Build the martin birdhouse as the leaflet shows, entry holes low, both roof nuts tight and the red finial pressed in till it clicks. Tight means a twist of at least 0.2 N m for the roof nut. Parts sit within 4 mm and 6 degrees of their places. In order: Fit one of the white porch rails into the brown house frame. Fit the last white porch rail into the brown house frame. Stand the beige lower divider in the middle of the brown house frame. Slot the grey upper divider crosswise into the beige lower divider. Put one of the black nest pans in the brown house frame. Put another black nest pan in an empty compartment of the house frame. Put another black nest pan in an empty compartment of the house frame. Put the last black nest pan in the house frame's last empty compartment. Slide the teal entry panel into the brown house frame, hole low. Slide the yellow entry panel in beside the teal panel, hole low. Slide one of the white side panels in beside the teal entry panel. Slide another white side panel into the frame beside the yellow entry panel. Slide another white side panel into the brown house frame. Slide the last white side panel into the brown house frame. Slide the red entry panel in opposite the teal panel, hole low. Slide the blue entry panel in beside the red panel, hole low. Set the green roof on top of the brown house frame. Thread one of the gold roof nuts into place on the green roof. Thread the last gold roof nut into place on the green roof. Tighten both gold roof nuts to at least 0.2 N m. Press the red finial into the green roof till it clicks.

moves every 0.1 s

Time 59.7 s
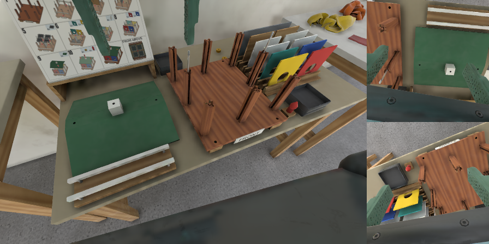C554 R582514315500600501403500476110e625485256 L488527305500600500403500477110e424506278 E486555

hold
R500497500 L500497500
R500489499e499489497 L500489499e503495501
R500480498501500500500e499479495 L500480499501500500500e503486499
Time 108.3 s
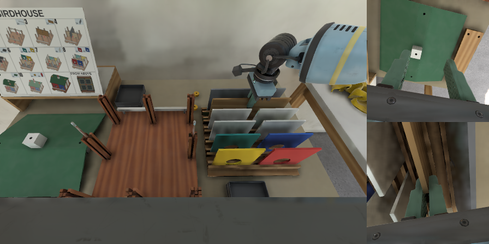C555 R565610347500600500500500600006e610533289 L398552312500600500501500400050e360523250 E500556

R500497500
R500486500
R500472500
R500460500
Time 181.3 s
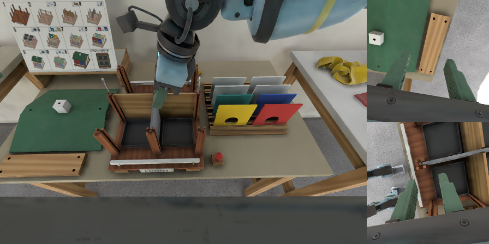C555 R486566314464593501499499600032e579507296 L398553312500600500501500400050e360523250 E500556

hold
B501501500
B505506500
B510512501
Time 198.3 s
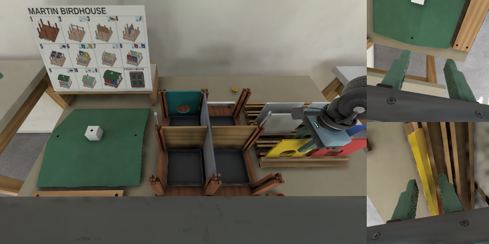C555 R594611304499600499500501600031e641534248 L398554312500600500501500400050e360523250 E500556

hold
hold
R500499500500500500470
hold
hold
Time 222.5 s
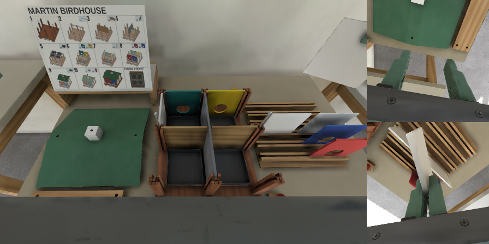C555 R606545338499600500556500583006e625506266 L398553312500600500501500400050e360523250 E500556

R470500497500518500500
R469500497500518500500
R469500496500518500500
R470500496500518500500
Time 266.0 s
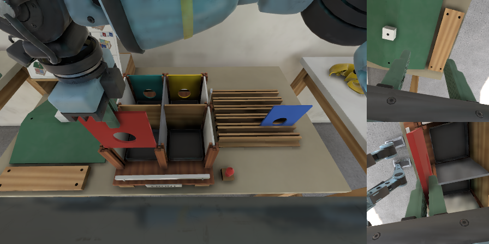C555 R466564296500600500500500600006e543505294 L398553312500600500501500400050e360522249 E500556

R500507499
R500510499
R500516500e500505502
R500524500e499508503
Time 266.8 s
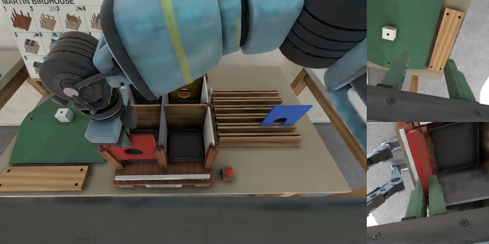C555 R466587296500600500500500600006e541513296 L398553312500600500501500400050e360522249 E500556

R500539499
R500534499
R500526499
R499517499
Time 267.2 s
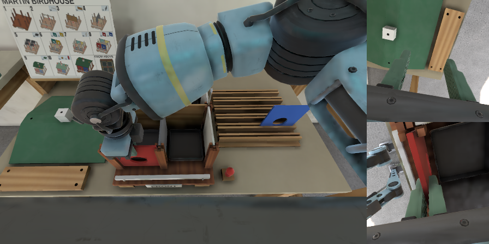C555 R466600296500600500500500600006e539521298 L398553312500600500501500400050e360522249 E500556

R500508499
hold
hold
R500500499500499501525
hold
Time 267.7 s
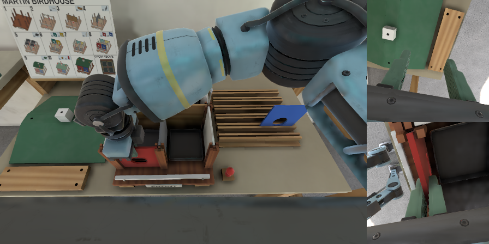C555 R466602296500600500500500600006e539522298 L398553312500600500501500400050e360522249 E500556

hold
hold
R500495500
R500482500
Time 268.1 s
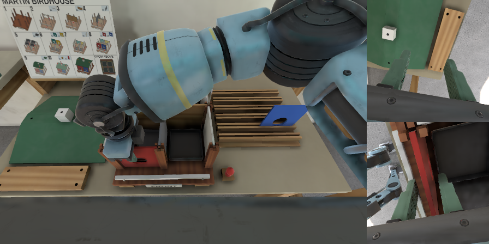C555 R466601296499600500500500600031e539522298 L398553312500600500501500400050e360522249 E500556

R502470502
R509462504
R518461506
R532472511
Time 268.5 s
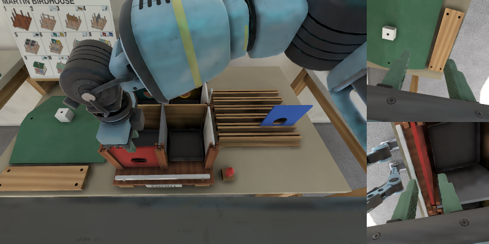C555 R470586297499600500499500600031e545514298 L398553312500600500501500400050e360522249 E500556

R543485515e542488503
R548494516e545492502
R549499517
R549501517
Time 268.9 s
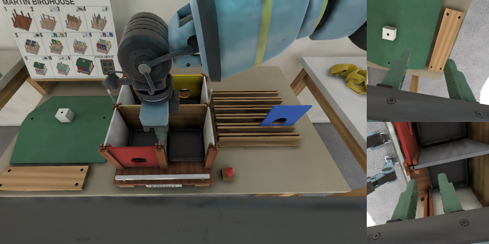C555 R491582304498600500499500600031e566511299 L398553312500600500501500400050e360522249 E500556

R549501517
R549500517500500499500
R550500517e543501490
R550500516e543501487
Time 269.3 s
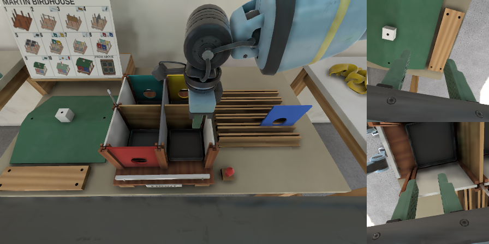C555 R513583311499600500499500600031e586512296 L398553312500600500501500400050e360522249 E500556

R549500516e540504486
R549500517500500499500e537505485
R549500518e536505483
R550500517e535506481
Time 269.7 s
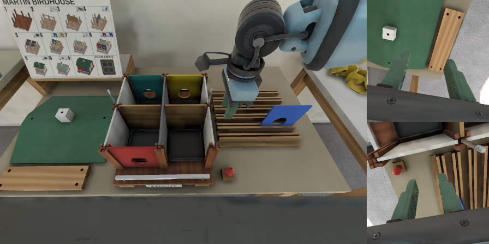C555 R535583318499600500499500600031e604514289 L398553312500600500501500400050e360522249 E500556

R550500516e532508481
R549499517e528506481
R549500517
R549501517
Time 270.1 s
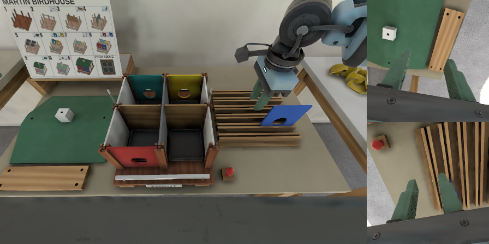C555 R557582325499600500499500600031e617517280 L398553312500600500501500400050e360522249 E500556

R550501517
R549500516500500499500
R549500517
R549500517e512504487
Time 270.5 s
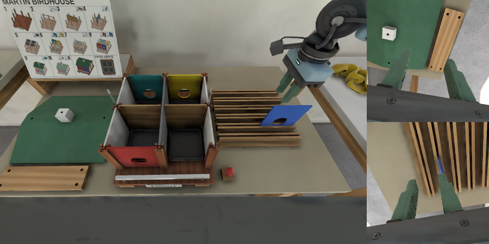C555 R579583332499600499499501600031e626522272 L398553312500600500501500400050e360522249 E500556

R548503516e509503490
R543512515
R535522512
R520527507
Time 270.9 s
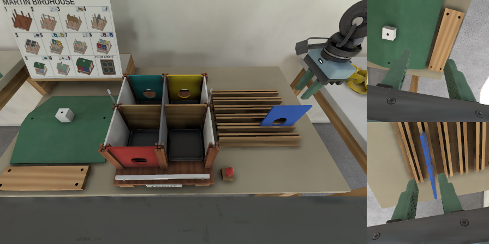C555 R597588338499600499499501600031e629525269 L398553312500600500501500400050e360522249 E500556

R508525502
R502514500
hold
hold
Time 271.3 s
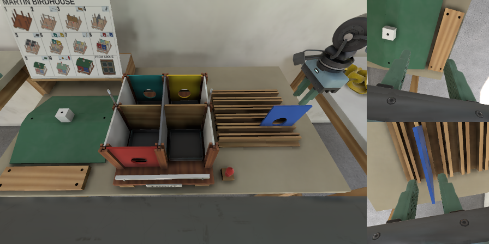C555 R600595339499600500499500600031e629528269 L398553312500600500501500400050e360522249 E500556

hold
R498513499
R497525498500501500500
R498530498
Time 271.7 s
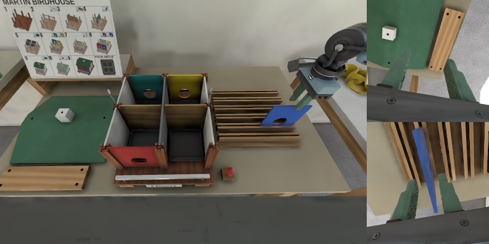C555 R599602338499600500500500600031e629530270 L398553312500600500501500400050e360522249 E500556

R499528499e498508504
R499523500e498505503
R500516500
R500508500
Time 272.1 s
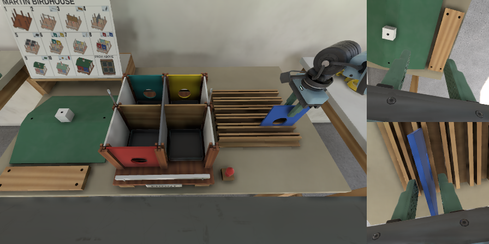C555 R599611338499600500500500600031e628533271 L398553312500600500501500400050e360522249 E500556

hold
hold
R500500500500500500470
hold
hold
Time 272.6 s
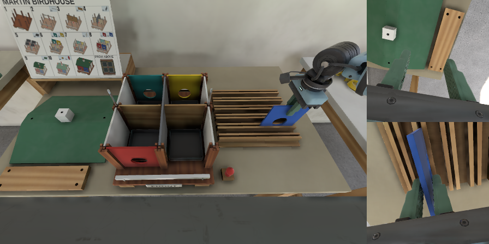C555 R599611338499600500500500600008e628533272 L398553312500600500501500400050e360522249 E500556

hold
hold
hold
R500497500
R500485500
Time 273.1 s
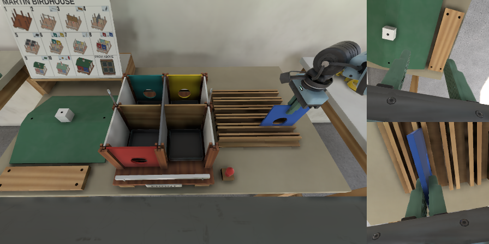C555 R599610338499600500500500600006e628533271 L398553312500600500501500400050e360522249 E500556

R500471500
R500459500
R500452500
R499448500e500479495 Le500500500
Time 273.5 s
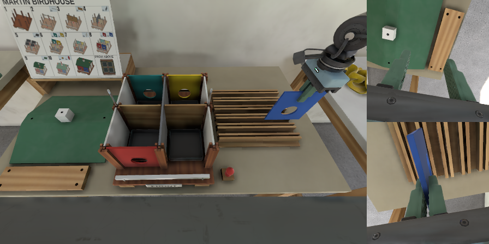C555 R599591338499600500500500600006e630528269 L398553312500600500501500400050e360522249 E500556

R497447499500500499500
R490448496
R482452492
R473459488
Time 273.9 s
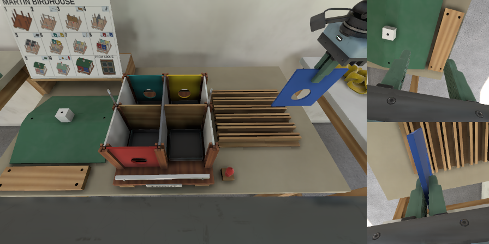C555 R593569335500600500500500600006e629519268 L398553312500600500501500400050e360522249 E500556

R464468484e493482501
R458479481e491484504
R454488479e490489507
R452495478e488490509
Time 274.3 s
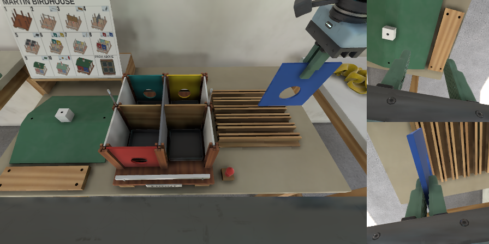C555 R574560327500600500500500600006e625512270 L398553312500600500501500400050e360522249 E500556

R452499478e487490510
R451500478e484489512
R451500478e480488514
R451500478500500501500e478489515
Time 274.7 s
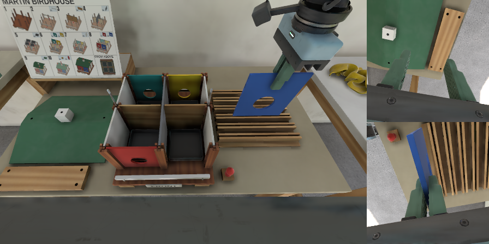C555 R552560317500600500500500600006e617507275 L398553312499600500501500400050e360522249 E500556

R451500478e474488516
R452500478e471487516
R452500478e468488516
R452500478e465488515
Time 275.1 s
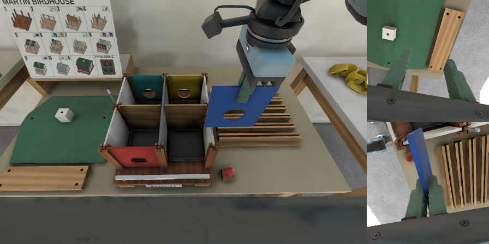C555 R530561308500600500500500600006e604502282 L398553312499600500501500400050e360522249 E500556

R452500478e462488514
R453500478e460488512
R455500479
R462500483
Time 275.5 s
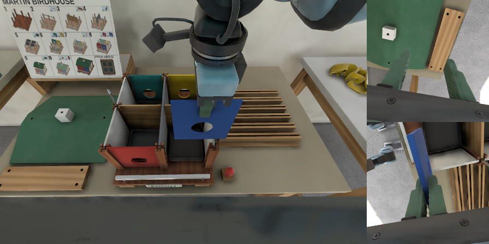C555 R510560299501600501500499600006e587496288 L398553312499600500501500400050e360522249 E500556

R470500487
R483500492
hold
hold
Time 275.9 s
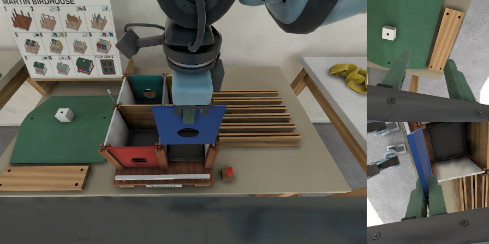C555 R504560296500600500500500600006e579495290 L398553312500600500501500400050e360522249 E500556

hold
hold
hold
R499505499499500500500
R498509499
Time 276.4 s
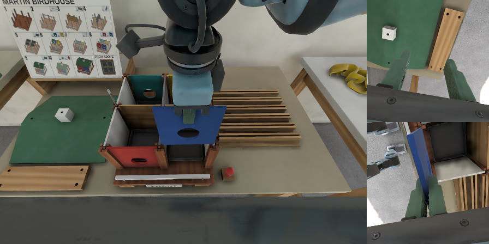C555 R504561296500600500500500600006e579496290 L398553312500600500501500400050e360522249 E500556

R499509499
R499507499
R500507500
R500508500
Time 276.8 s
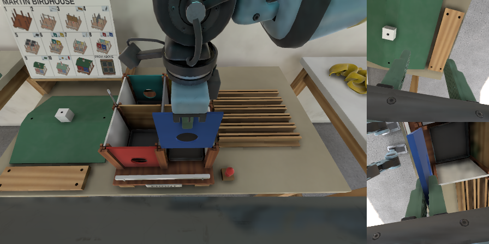C555 R503565296500600500500500600006e578497291 L398553312500600500501500400050e360522249 E500556

R500514500e499503502
R500523500e497506504
R500531500
R500538499
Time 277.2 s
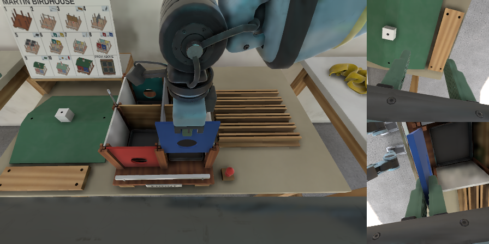C555 R504575296500600500500500600006e577501293 L398553312500600500501500400050e360522249 E500556

R500541499
R500541499
R500539499e492517508
R500535499500499501500
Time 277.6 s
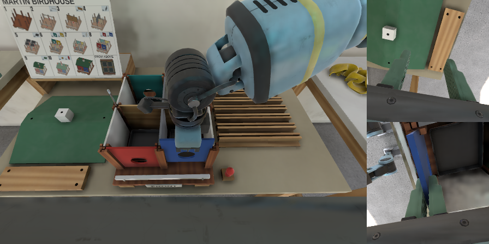C555 R504591296500600500501500600006e574509297 L398553312500600500501500400050e360522249 E500556

R500527499
R500519499
R500510499
hold
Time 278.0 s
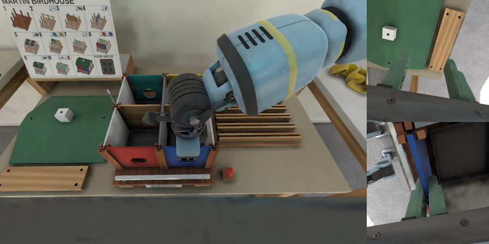C555 R503602296500600500500500600006e572514299 L398553312500600500501500400050e360522249 E500556

hold
R500500499500500500525
hold
hold
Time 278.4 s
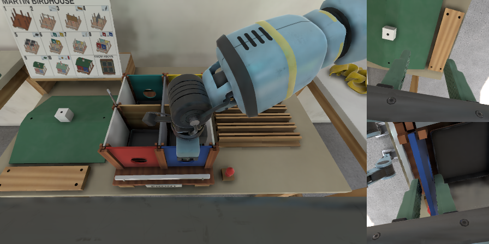C555 R504602296500600500500500600028e572514299 L398553312500600500501500400050e360522249 E500556

hold
R500492500 L498506504
R500479500 L493516512
R500466501 L489526520
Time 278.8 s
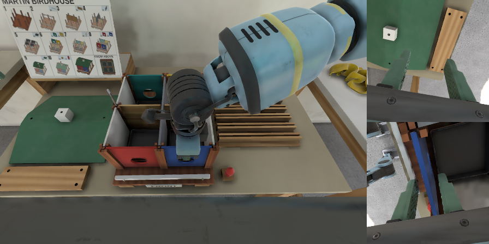C555 R503599296500600500500500600031e573512298 L398555313500600500501500400050e360523250 E500556

R500457501 L487533526
R501452501e510474488 L485537529
R502450501 L484538530
R507450502 L484539530501501500525
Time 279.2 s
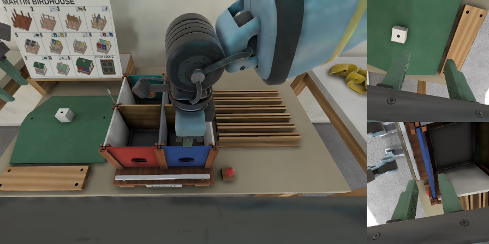C555 R504577296499600500500500600031e578502294 L391572327500600499501499400050e362526256 E500556

R514452503499500499500 L484540530
R523457505 L485540530e510507521
R533464507 L486542528e511509521
R542474509500500500520e539495481 L488543523e510512519
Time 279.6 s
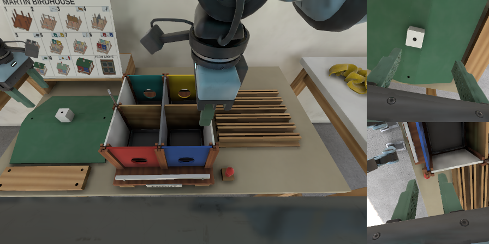C555 R514558298499600500500500600031e589496287 L384590340500600500500500400075e367530265 E500556

R547484509 L491545517e509514515
R550491510500500499500 L494541512
R551497510 L497537505
R551499510 L499524502
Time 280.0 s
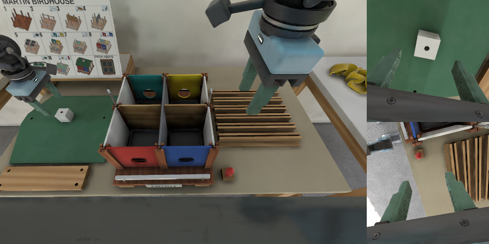C555 R535553301499600500500500600051e608499278 L381608345500600500500500400075e370536271 E500556

R551500510e537514477 L500510501
R551500510e534513475
R551500510 L500500500
R551500510500501499500
